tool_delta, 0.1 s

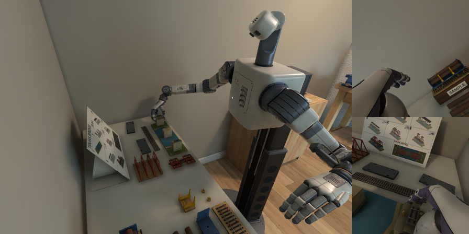R -117 711 1178, 19 89 -41, -91 0 -42, 51, tips 15 13 124, 24 79 125, 6 79 125, -10 42 56, -22 42 51. L 312 450 290, -52 82 -24, 74 58 34, 96, tips 15 12 123, 21 -106 124, 4 -106 125, -13 -107 122, -28 -104 102. Base. Camera 778, 0 51 86, 100 -1 0

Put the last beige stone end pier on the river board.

R499500502500500500485t502522496i499488498m500489497r500500500l501499501 L500500500 B500500500
